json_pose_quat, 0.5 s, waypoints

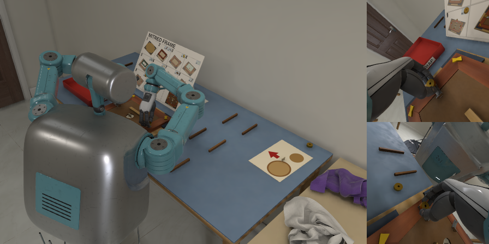R 471 10 56, 0 0 -100, -100 0 0, 17, tips 15 30 124, 24 62 125, 6 62 125. L 564 252 53, -1 0 -100, -50 -87 0, 18, tips 15 -31 124, 24 -63 126, 6 -63 125. Base. Camera -614 -684 973, 73 35 -58, 44 -90 0
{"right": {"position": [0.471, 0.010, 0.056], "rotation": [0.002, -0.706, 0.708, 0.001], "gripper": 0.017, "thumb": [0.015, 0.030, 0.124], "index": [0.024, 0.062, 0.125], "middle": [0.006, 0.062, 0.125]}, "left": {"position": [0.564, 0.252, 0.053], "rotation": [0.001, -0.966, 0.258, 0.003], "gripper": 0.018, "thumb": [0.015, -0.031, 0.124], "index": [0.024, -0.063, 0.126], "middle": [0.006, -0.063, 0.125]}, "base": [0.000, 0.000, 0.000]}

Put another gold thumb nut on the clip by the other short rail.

{"right": {"position": [0.471, 0.010, 0.053], "gripper": 0.002, "thumb": [0.016, 0.045, 0.119], "index": [0.022, 0.052, 0.122], "middle": [0.006, 0.057, 0.123]}, "left": {"gripper": 0.002, "thumb": [0.016, -0.040, 0.122], "index": [0.023, -0.057, 0.124], "middle": [0.007, -0.059, 0.123]}}
